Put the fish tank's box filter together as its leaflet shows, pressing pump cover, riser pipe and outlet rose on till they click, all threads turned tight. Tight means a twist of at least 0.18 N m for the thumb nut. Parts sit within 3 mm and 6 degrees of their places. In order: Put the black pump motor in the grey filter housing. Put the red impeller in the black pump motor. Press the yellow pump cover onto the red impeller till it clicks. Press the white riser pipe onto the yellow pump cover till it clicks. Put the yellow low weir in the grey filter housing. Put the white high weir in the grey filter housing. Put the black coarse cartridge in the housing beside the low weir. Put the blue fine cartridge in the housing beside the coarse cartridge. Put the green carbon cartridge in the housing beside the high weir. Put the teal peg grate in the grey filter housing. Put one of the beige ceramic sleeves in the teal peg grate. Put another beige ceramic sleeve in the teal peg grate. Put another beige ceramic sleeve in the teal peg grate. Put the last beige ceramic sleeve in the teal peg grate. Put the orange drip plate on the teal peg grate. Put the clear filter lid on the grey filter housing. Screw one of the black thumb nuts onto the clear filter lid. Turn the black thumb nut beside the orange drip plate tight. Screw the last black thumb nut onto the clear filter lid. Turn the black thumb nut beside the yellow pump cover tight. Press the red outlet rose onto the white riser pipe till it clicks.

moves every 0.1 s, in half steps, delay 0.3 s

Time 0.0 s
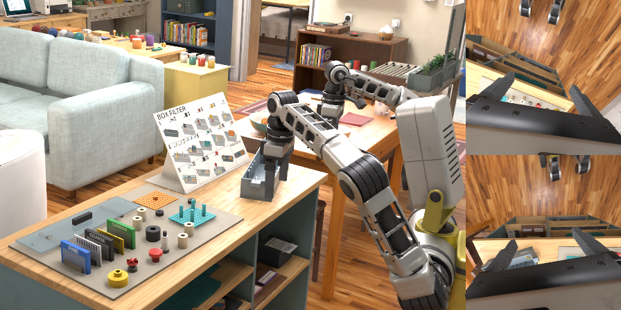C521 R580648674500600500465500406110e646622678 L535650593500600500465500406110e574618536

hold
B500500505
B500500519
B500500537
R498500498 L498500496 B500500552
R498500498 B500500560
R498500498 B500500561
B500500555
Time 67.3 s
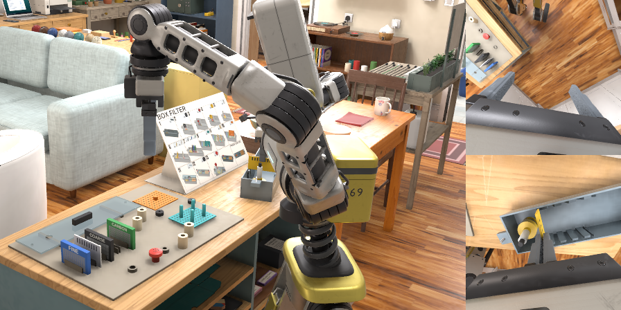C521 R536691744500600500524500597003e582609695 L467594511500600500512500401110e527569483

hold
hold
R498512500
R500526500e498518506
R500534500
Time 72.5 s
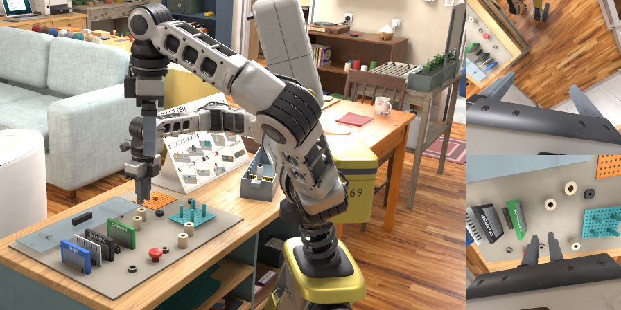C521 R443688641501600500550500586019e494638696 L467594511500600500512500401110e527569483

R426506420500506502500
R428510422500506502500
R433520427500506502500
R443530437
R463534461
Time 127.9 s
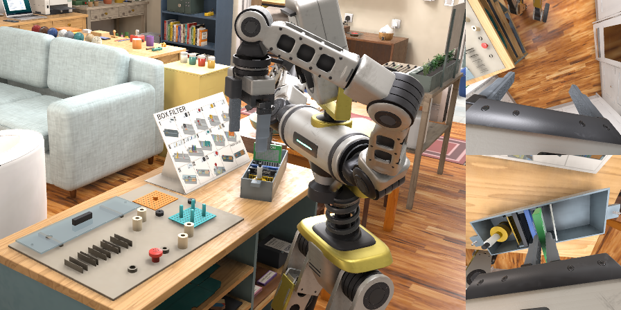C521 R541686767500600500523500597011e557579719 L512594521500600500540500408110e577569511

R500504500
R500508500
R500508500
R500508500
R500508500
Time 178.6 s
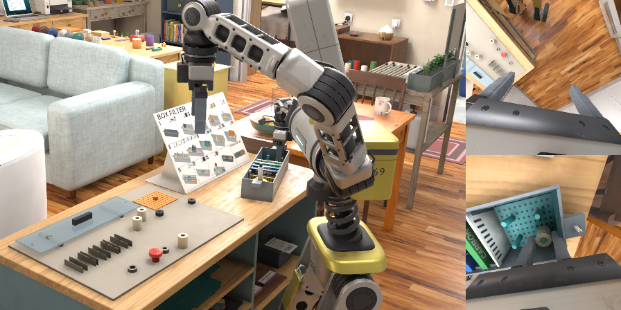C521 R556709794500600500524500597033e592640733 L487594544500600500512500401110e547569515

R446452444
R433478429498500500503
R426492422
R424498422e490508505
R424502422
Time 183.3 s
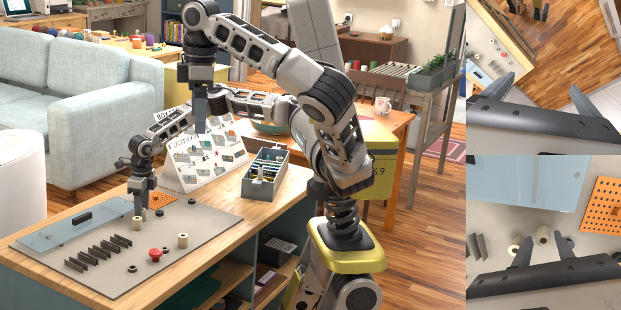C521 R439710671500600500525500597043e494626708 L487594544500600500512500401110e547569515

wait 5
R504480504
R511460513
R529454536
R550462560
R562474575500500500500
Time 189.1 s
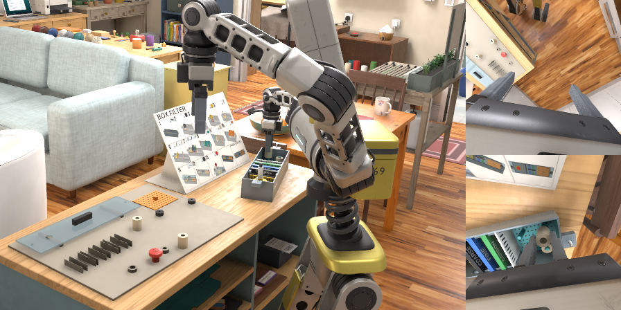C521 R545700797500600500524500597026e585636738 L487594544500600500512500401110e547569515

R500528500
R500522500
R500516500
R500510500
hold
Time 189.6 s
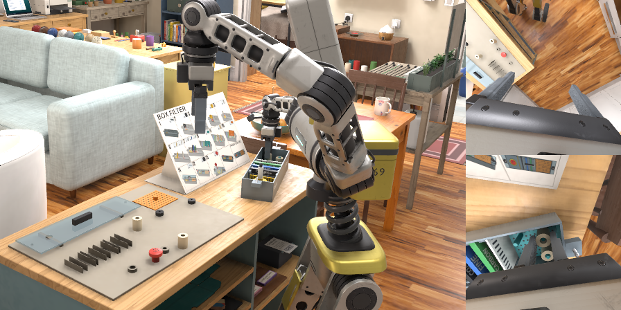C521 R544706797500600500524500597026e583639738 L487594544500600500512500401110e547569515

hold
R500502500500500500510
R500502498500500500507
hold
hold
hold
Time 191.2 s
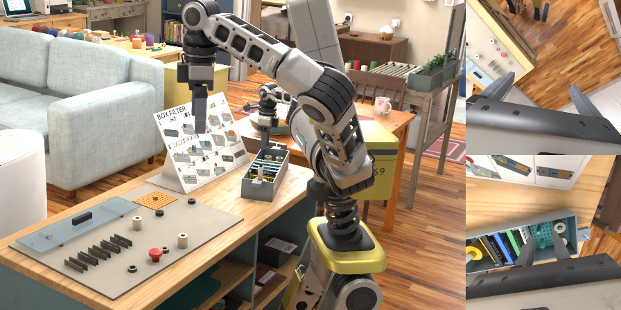C521 R540694787500600500524500597033e590635736 L487594544500600500512500401110e547569515

R453502402e502504498
R451502402e492506503
R451502402500502500503e487502507
R451502402e477500512
R451502402498500500500e465498517
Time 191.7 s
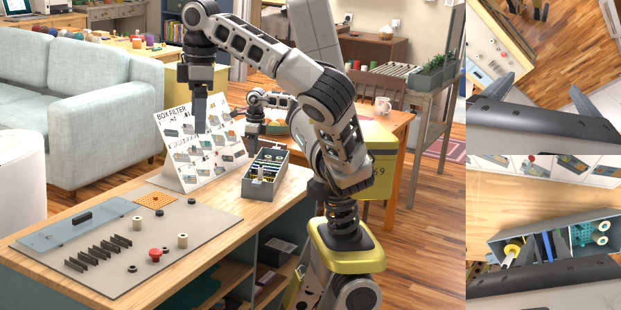C521 R526692759500600500524500597036e594636733 L487594544500600500512500401110e547569515

R451502404e458496521
R451500404498500502503e450498520
R453500402e440494521
R453500404e430484525
R453502404e416480524
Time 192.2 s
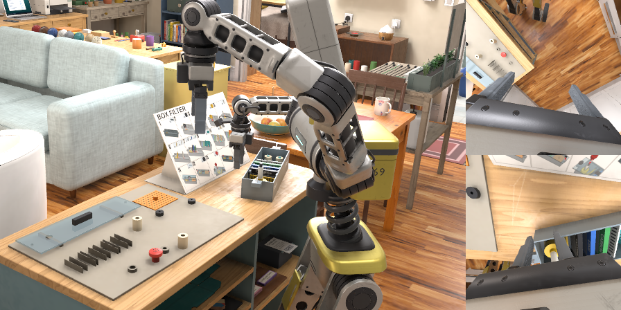C521 R513693732501600500525500597042e586636737 L487594544500600500512500401110e547569515

R455500402e406478519
R457500402
R459500403500500500503
R460502401
R460500401498500500500
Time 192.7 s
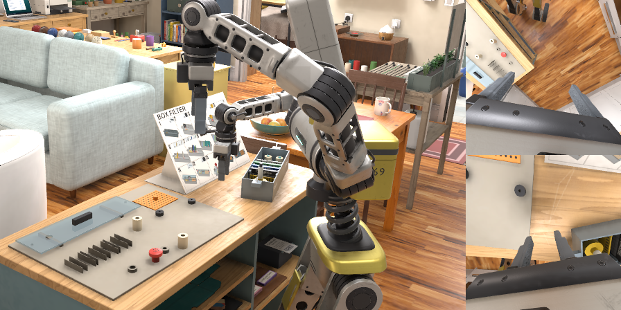C521 R501693706500600500525500597042e565632743 L487594544500600500512500401110e547569515

R462500401
R464500401e380464449
R464500399e386466441
R464498401e395474430
R466500399e406482424
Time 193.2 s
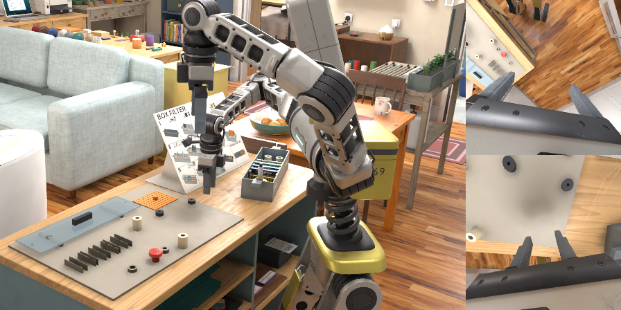C521 R491693681500600500525500597045e531621739 L487594544500600500512500401110e547569515

R466502399e414490417
R466504399e423492410
R468510401e433502409
R473528414
R477542432
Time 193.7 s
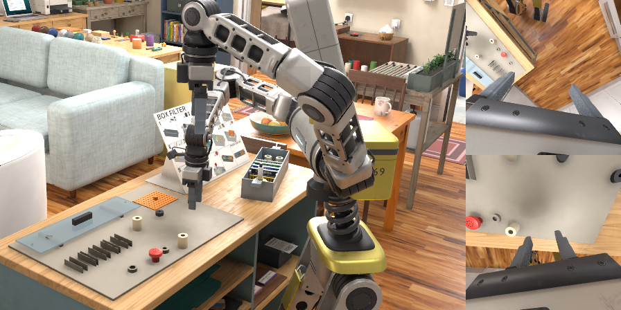C521 R481693651500600500525500597045e503615718 L487594544500600500512500401110e547569515

R485544461
R493536483
R498522498
R500512500
hold
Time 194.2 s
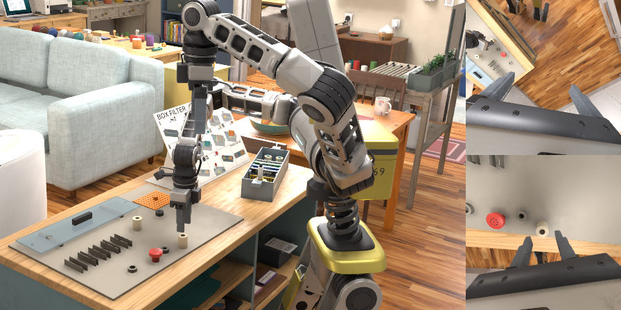C521 R475702633500600500525500597045e489619698 L487594543500600500512500401110e547569515

hold
hold
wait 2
R498514500
R498528502
R498528502
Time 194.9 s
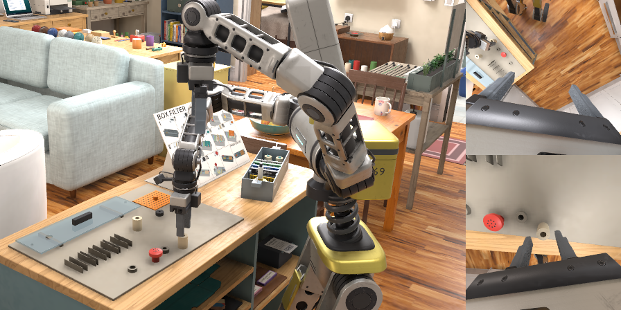C521 R475705632500600500525500597045e489621697 L487594544500600500512500401110e547569515

R498518500
R500510498
hold
hold
R500500500500500500460
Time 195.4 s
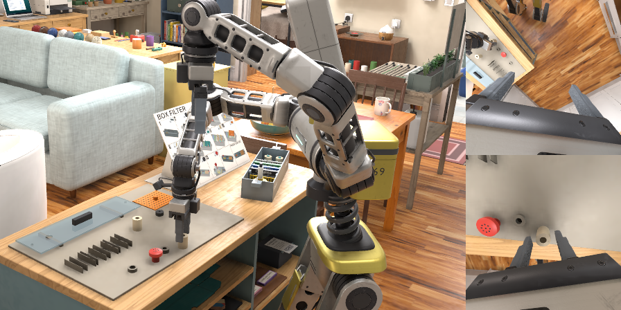C521 R474709633500600500525500597045e489624696 L487594544500600500512500401110e547569515

R500500500500500500460
R500500500500500500466
hold
hold
hold
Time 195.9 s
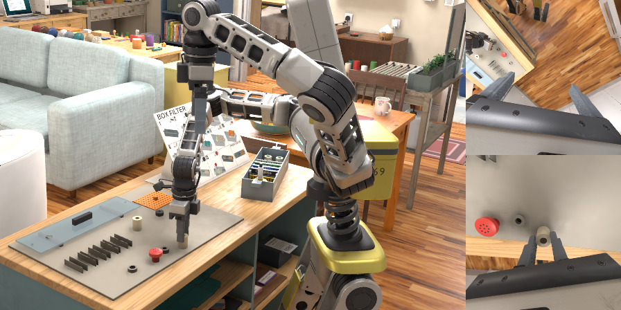C521 R474710633500600500525500597027e488624696 L487594544500600500512500401110e547569515

R502480504
R503458510
R510444529
R518444556e532464559
R526458578e546468576
R531476593
R532488599
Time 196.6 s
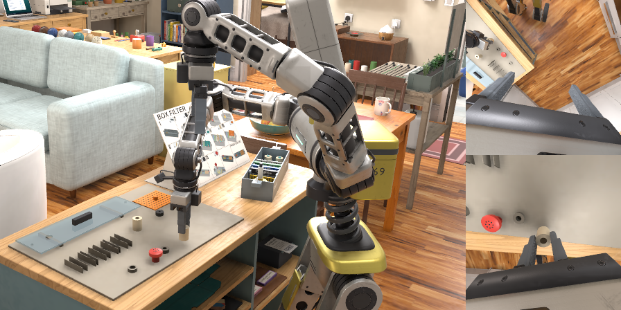C521 R475703636500600500525500597027e491620701 L487594543500600500512500401110e547569515

R534492601
R534492599
R534492599
R534492599
R536494599
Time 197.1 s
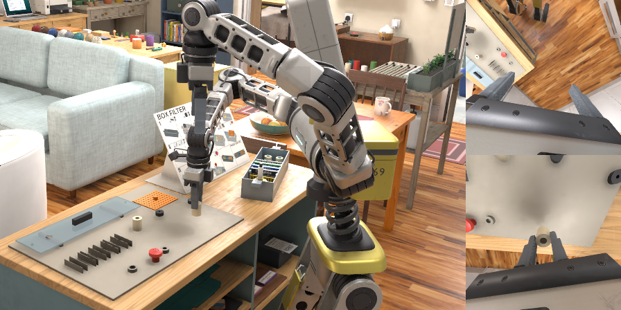C521 R483696660500600499525501597027e508617724 L487594544500600500512500401110e547569515

R538492599
R539492597
R541492597
R543492598e622544503
R545492596e617544493
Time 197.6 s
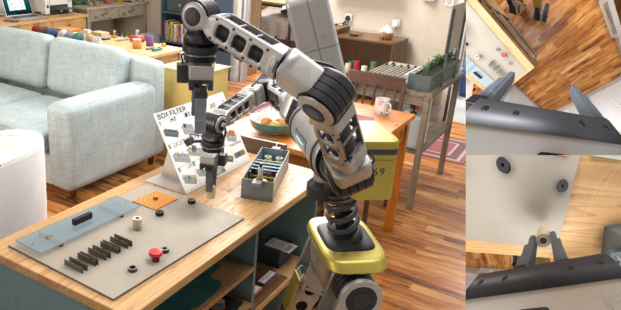C521 R493693687500600499525501597027e539624741 L487594544500600500512500401110e547569515

R545492596e604534484
R545492596e590524479
R547492596e580524474
R549492594502500500500
R549492594
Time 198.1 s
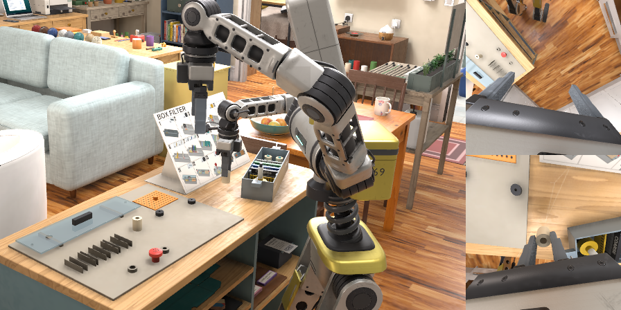C521 R505691714500600499525501597027e572635742 L487594544500600500512500401110e547569515

R549492594e548504478
R547492594e538504481
R547492594e527498486
R549492594e521496490
R549492592e515494493
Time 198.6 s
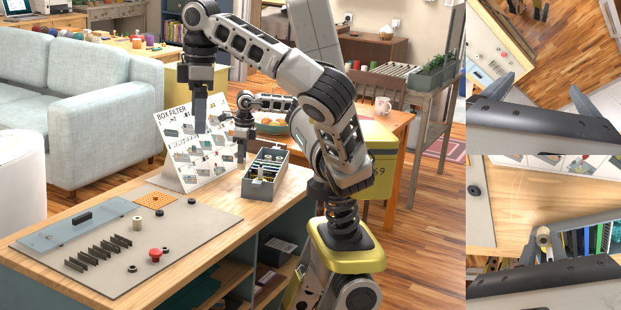C521 R518689740500600499525501597027e590638735 L487594544500600500512500401110e547569515

R549494592e508492497
R549498594e498496502
R547506590e492498505
R538524575e489498507
R528540556e490504505
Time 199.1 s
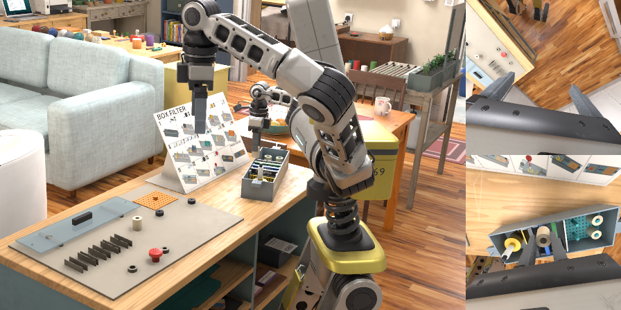C521 R532687765500600499525501597027e596637732 L487594544500600500512500401110e547569515

R515540533e492508503
R503532512e494508502
R500520502
R500508500
hold
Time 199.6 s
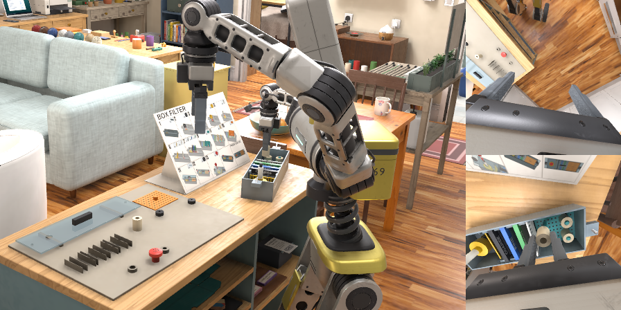C521 R541694783500600499525501597027e593638733 L487594544500600500512500401110e547569515

R498500500
hold
hold
R500500500
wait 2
R500502500
R500504500
R500508502
R500508502
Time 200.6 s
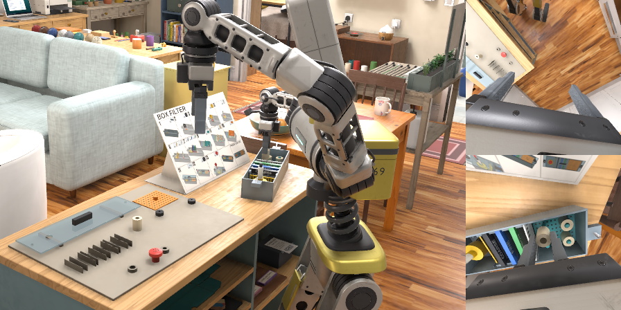C521 R541697783500600500525500597027e593639733 L487594544500600500512500401110e547569515

R500508500
R500510498
hold
R500502500
hold
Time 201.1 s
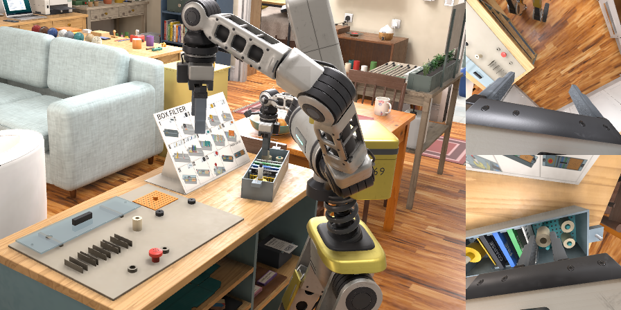C521 R541699783500600500525500597027e593639733 L487594544500600500512500401110e547569515

hold
R500510500
R500520500
R500526500
R500528500
R500528500e494512502
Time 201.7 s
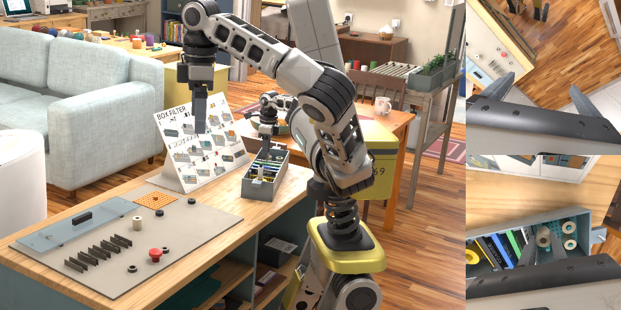C521 R541701783500600500525500597027e593639733 L487594544500600500512500401110e547569515

R500522500e496512500
R500516500e496506502
R500510500e496506502
R500506500
hold
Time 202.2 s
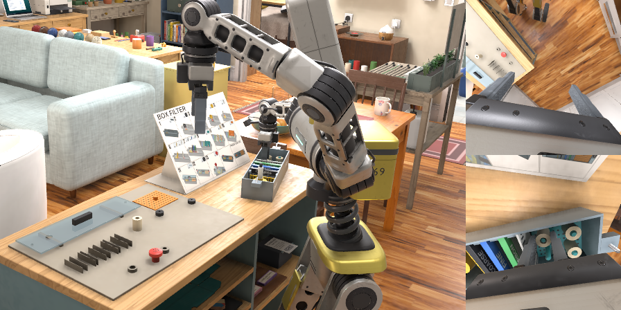C521 R541707783500600500525500597027e592642733 L487594544500600500512500401110e547569515

hold
R500502500498500500510
R500502500498500500506
R500500500500500500500
hold
hold
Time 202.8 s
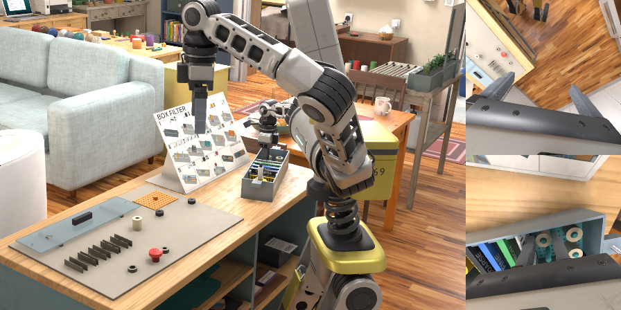C521 R541709783500600499525501597037e591642733 L487594544500600500512500401110e547569515

hold
R500474500
R498446496
R485428481e508480501
R471426464e506486500
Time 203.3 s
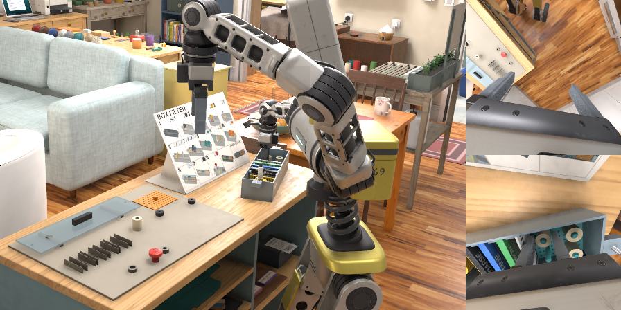C521 R541709783500600499525501597033e591642733 L487594544500600500512500401110e547569515

R452446442e500492502
R438474423500500500503e494500504
R428492414e483500509
R428502414e477498512
R428504414e467500515
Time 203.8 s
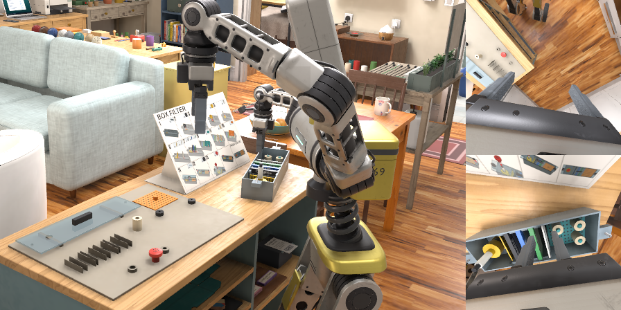C521 R533692774500600500525500597034e593638733 L487594544500600500512500401110e547569515

R429504412498500500503e458500519
R431504412e452496520
R430504414e444492522
R430504414e436490521
R428504414500500500503
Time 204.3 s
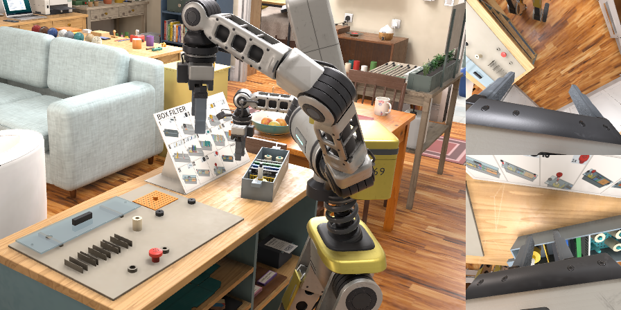C521 R516692752500600500525500597039e586638737 L487594544500600500512500401110e547569515

R428502414
R430504414
R430504414
R430504414498500502503
R430502414
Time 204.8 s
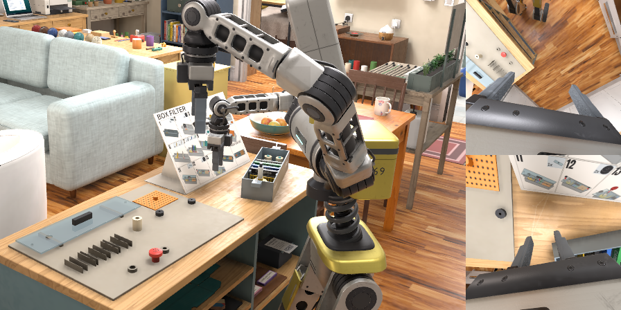C521 R494693726501600500525499597042e566633743 L487594544500600500512500401110e547569515

R430502414
R430504414
R428504414
R428502414
R430502414
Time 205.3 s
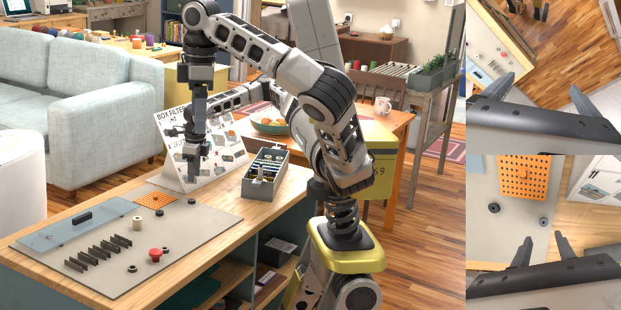C521 R477694705500600500525500597045e537622741 L487594544500600500512500401110e547569515

R430504414
R428504414
R430504414
R430506414
R436518423
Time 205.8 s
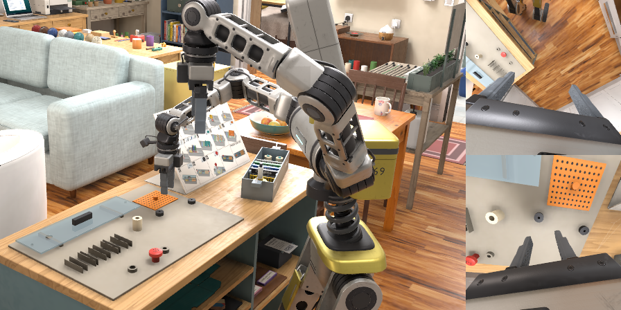C521 R458695681500600500525500597045e510617726 L487594544500600500512500401110e547569515

R445532434
R465536457
R483534481
R494524498
R498512502
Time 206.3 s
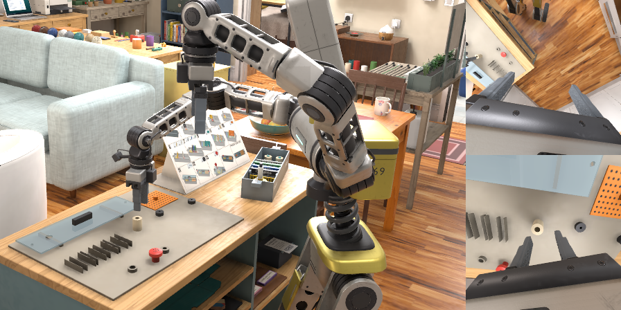C521 R441699659500600500525500597045e492621704 L487594543500600500512500401110e547569515

R500504502
hold
hold
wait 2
R500514500
R498528500
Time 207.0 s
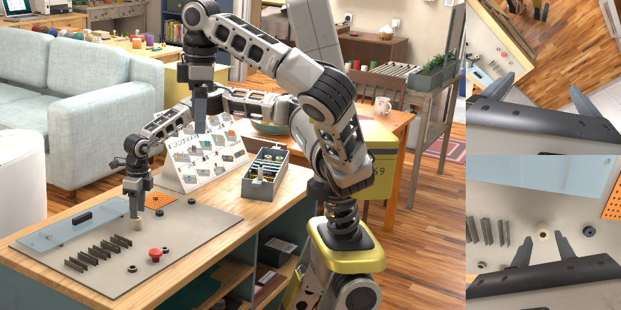C521 R438705657500600499525501597045e490624700 L487594544500600500512500401110e547569515

R498528500
R500518498
R500510498
hold
R500500500
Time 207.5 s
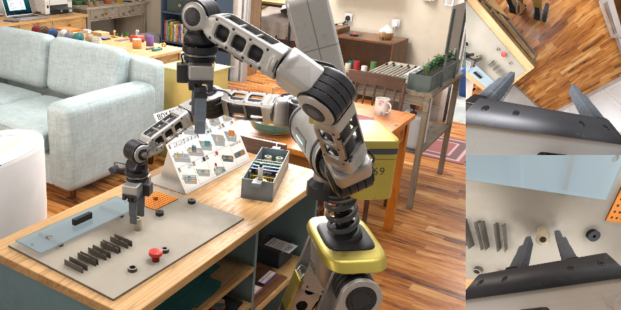C521 R438710657500600500525500597045e490626699 L487594544500600500512500401110e547569515

R500500500500502500460
R500500500500502500460
R500500500500500500472
hold
hold
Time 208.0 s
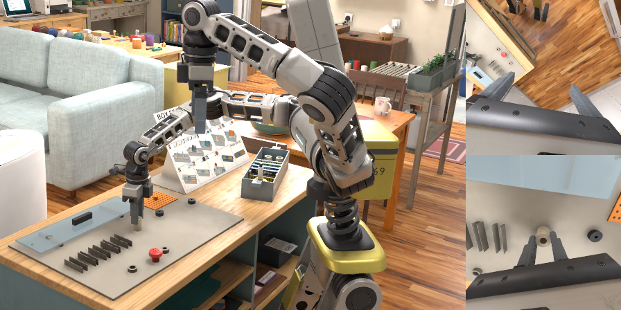C521 R438710656500600500525500597026e490627699 L487594544500600500512500401110e547569515

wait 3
R502480502
R507458509
R524444526
R543446545e534456559
R559462565e548464574
R569478574
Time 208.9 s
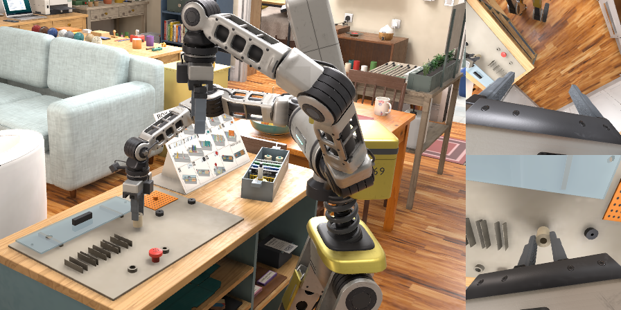C521 R438707657500600500525501597026e490624701 L487594544500600500512500401110e547569515

R574488578
R574490578
R572492578
R572492580
R574492580
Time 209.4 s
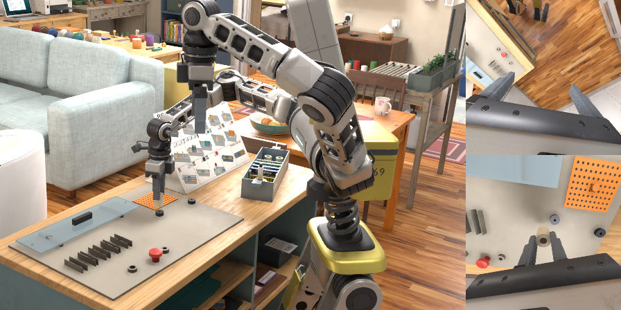C521 R454697674499600499525501597026e505617721 L487594544500600500512500401110e547569515

R574492578
R572492578
R570492578
R572492578
R572492580
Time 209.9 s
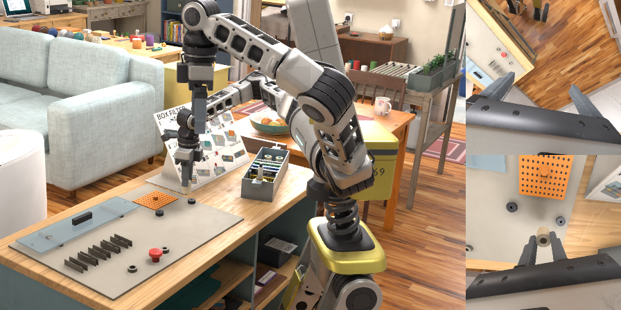C521 R473694694499600499525501597026e531621738 L487594544500600500512500401110e547569515

R572492580e608540498
R572492578e607538490
R572494578e600534482
R574494578e590524477
R572492578e584520472
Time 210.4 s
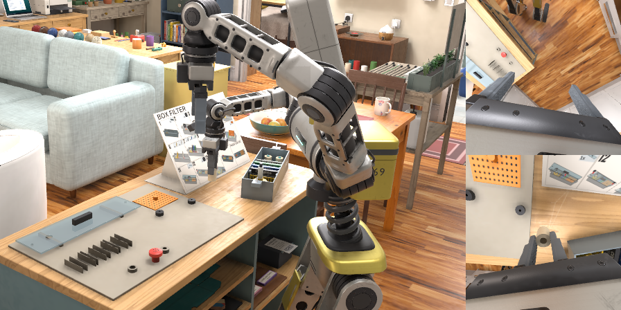C521 R494692718500600499525501597026e562631743 L487594544500600500512500401110e547569515

R572490580e570514471
R572490580e562508471
R572492578e554504472
R572492578e548500474
R572492578e540498477
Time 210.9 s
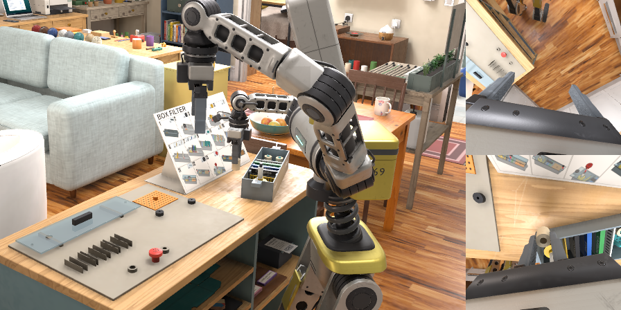C521 R514690739500600499525501597026e586638737 L487594544500600500512500401110e547569515

R572492578e532496480
R572494578e525494484
R572498578502498500500e519494487
R570504576e513492493
R559522565e504498498
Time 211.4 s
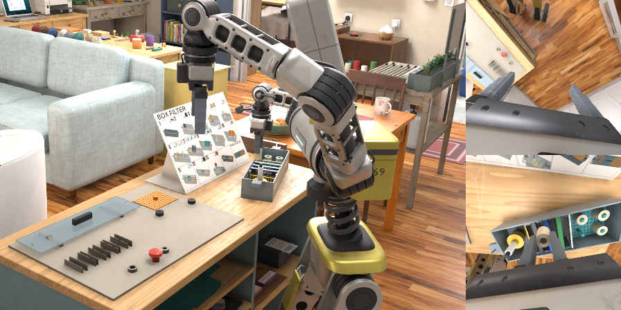C521 R532688759500600499525501597026e599638730 L487594544500600500512500401110e547569515

R544540550e498510500
R524542528
R509532511
R500520502
R500510500
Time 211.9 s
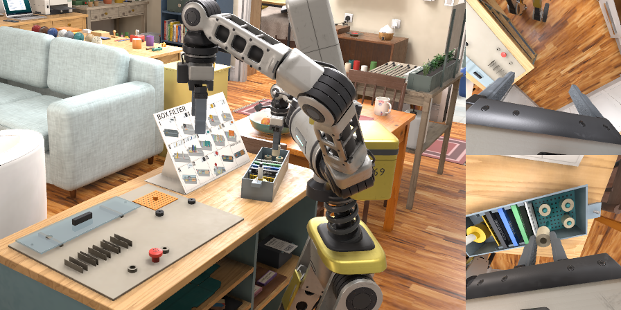C521 R551692779499600499524501597026e602638728 L487594544500600500512500401110e547569515

hold
hold
hold
hold
hold
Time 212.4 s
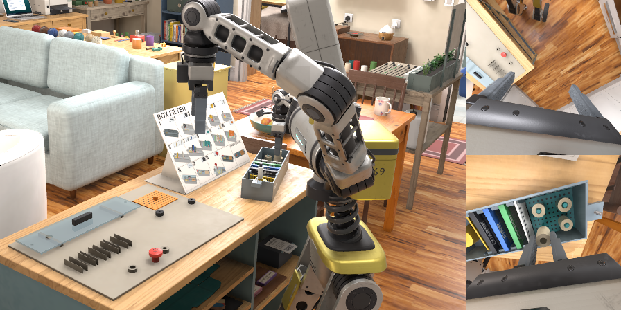C521 R552697780500600500524500597026e601639728 L487594544500600500512500401110e547569515

R500502500
R500504500
R500508500
R500508500
R500508500
R500508500
R500508500
hold
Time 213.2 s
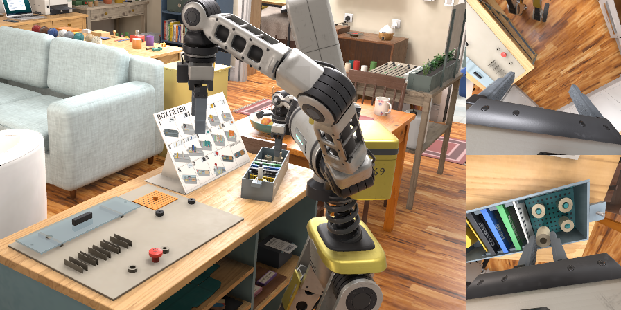C521 R552698780500600500524500597026e601640728 L487594544500600500512500401110e547569515

hold
hold
R500508500
R500518500
R500526500
R500530500e494516500
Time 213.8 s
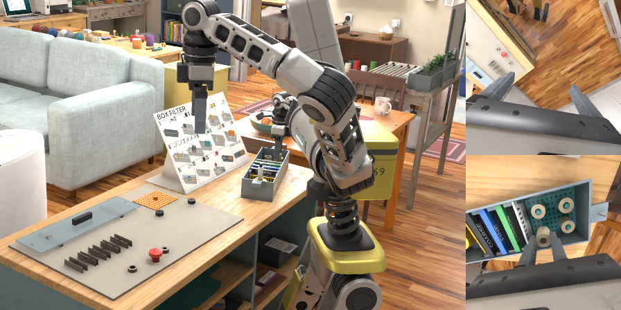C521 R552700780500600500524500597026e601640728 L487594544500600500512500401110e547569515

R500528500
R500522500
R500514500
R500510500
hold
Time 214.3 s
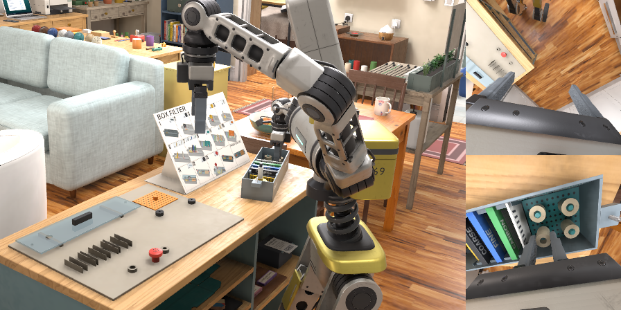C521 R552706780500600500524501597026e600643728 L487594544500600500512500401110e547569515

R500502500
hold
hold
R500500500498500500510
R500500500498500500507
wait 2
